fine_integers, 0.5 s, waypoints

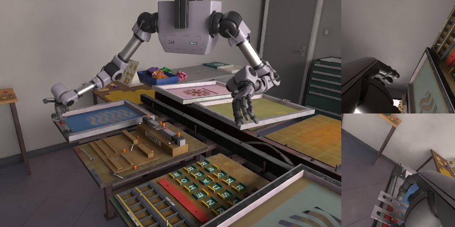R 328 -683 60, 1 0 -100, -63 -78 0, 26, tips 15 19 109, 23 75 110, 5 45 63, -12 43 56, -28 40 51. L 427 413 282, 42 53 -74, -90 36 -26, 96, tips 15 12 123, 26 -105 124, 5 -106 125, -16 -106 122, -40 -102 103. Base. Camera 1366 548 668, -84 -40 -36, -43 90 0
32832,-68265,6027,29640,-10410,206,2568,1529,1942,10886,2349,7531,10993,500,4489,6273,-1177,4279,5586,-2763,3959,5080,42681,41337,28199,-14440,19320,2360,9600,1503,1199,12308,2592,-10543,12443,500,-10620,12530,-1612,-10633,12168,-3972,-10203,10318,0,0,0

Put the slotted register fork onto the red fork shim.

32820,-68211,5326,29607,-10242,148,1077,1608,2448,10753,2350,7078,10861,500,4491,6265,-1166,4283,5578,-2742,3967,5073,42696,41372,28221,-14442,19322,2357,9600,1500,1195,12309,2592,-10540,12444,500,-10617,12531,-1612,-10633,12168,-3972,-10201,10319,4,-23,-6
